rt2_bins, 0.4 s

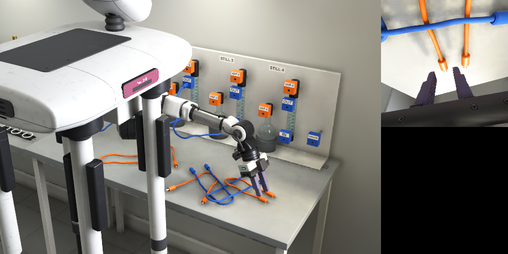R 544 -306 44, -8 -44 -90, 98 -18 0, 32. Base. Camera -819 -816 999, 77 46 -44, 51 -86 1

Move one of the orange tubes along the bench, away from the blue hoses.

0 127 127 107 128 128 125 181 128 128 128
